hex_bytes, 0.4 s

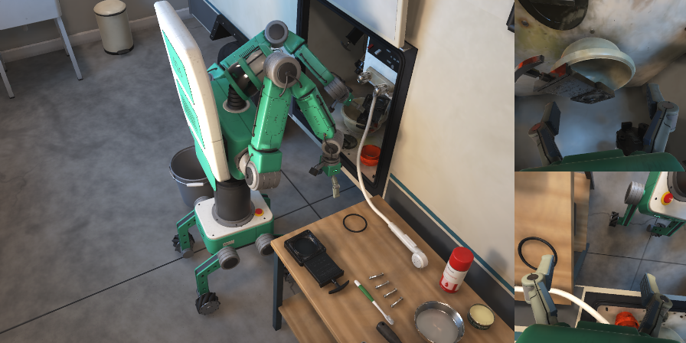R 254 1325 1309, 0 100 0, -39 0 92, 116. L 418 1324 1830, 46 75 48, -71 -1 70, 116. Base. Camera 2037, -1 69 72, 100 1 0

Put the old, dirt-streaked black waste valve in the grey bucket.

7FC7FC803800800800000701637AC871278D70A000800800800
